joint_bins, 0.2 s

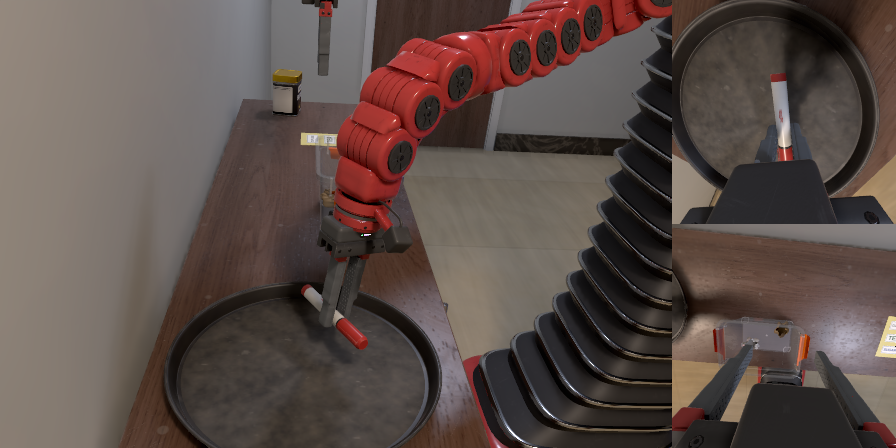R joints 15 34 -24 2 10 -36 34, 658 36 291, 0 0 -100, 0 -100 0, 80. L joints -1 22 21 4 17 -26 -97, 639 477 64, 15 8 -98, -83 -52 -17, 16. Torso joints 762. Camera 687 1103 533, -6 -88 -47, -100 4 6

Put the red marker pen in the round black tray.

128 128 128 128 128 128 128 255 150 130 114 122 114 135 129 0 128
